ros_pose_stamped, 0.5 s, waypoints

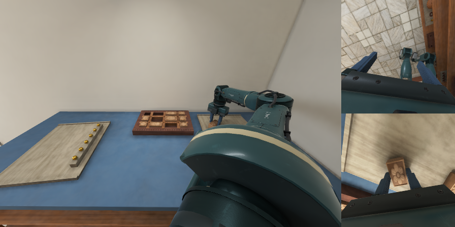R 181 -759 44, 0 1 -100, -96 27 0, 43. L 300 280 148, 1 1 -100, 0 -100 -1, 110. Base. Head -57 30. Camera 78 -76 471, 47 -73 -50, -84 -54 0
right_pose: {position: {x: 0.1808, y: -0.7588, z: 0.0439}, orientation: {x: -0.604, y: 0.797, z: 0.002, w: 0.002}}
right_gripper: {position: 0.0426}
left_pose: {position: {x: 0.2998, y: 0.2798, z: 0.1480}, orientation: {x: -1.000, y: 0.000, z: -0.004, w: 0.003}}
left_gripper: {position: 0.1100}
base: {forward: 0.0000, left: 0.0000, turn_left: 0.000}
head: {pan: -0.999, tilt: 0.522}

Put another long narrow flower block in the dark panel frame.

right_pose: {position: {x: 0.1811, y: -0.7586, z: 0.0574}, orientation: {x: -0.604, y: 0.797, z: 0.002, w: 0.002}}
right_gripper: {position: 0.0328}
left_pose: {position: {x: 0.2997, y: 0.2799, z: 0.1482}, orientation: {x: -1.000, y: 0.000, z: 0.000, w: 0.000}}
base: {forward: -0.0003, left: -0.0002, turn_left: 0.000}
head: {pan: -0.996, tilt: 0.520}
